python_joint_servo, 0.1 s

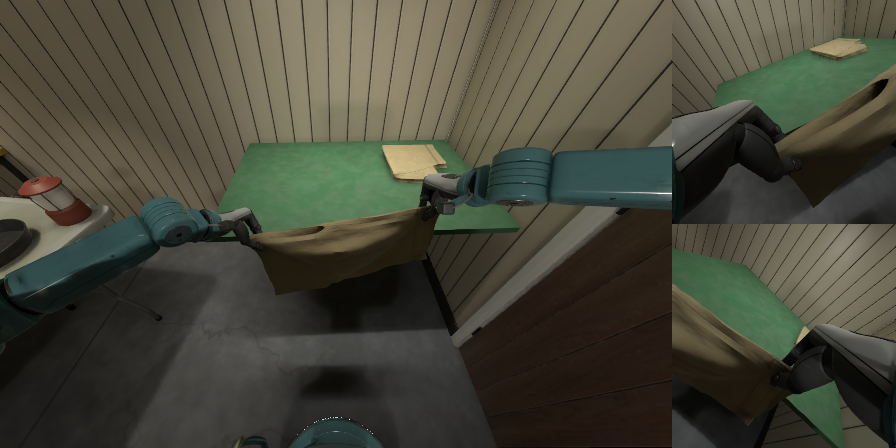R joints 122 53 -123 118 51 -48 76, 538 -206 212, 14 7 -99, 98 16 15, 0, tips 15 37 125, 17 52 126, 6 45 62. L joints 53 54 -56 108 52 -52 58, 535 193 119, 0 -43 -90, -100 0 0, 0, tips 16 -23 124, 20 -39 121, 5 -39 121. Torso joints 306. Base. Head 0 45. Camera 150 0 564, 71 0 -71, 0 -100 0
right.servo_j([2.121, 0.925, -2.147, 2.065, 0.893, -0.832, 1.326])
right.gripper.move(0.000)
right.move_thumb(0.015, 0.037, 0.125)
right.move_index(0.017, 0.052, 0.126)
right.move_middle(0.006, 0.045, 0.062)
left.servo_j([0.929, 0.945, -0.971, 1.888, 0.916, -0.908, 1.018])
left.gripper.move(0.000)
left.move_thumb(0.016, -0.023, 0.124)
left.move_index(0.020, -0.039, 0.121)
left.move_middle(0.005, -0.039, 0.121)
torso.move(0.306)
base.move(0.000, 0.000, 0.000)
head.move(-0.002, 0.786)

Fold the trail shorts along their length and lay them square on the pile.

right.servo_j([2.069, 0.906, -2.152, 2.048, 0.838, -0.838, 1.404])
right.move_thumb(0.020, 0.071, 0.108)
right.move_index(0.024, 0.019, 0.107)
right.move_middle(0.006, 0.045, 0.063)
left.servo_j([0.975, 0.942, -0.976, 1.902, 0.908, -0.989, 1.011])
left.move_thumb(0.018, -0.048, 0.115)
left.move_index(0.018, -0.027, 0.114)
left.move_middle(0.005, -0.037, 0.120)
head.move(-0.004, 0.786)
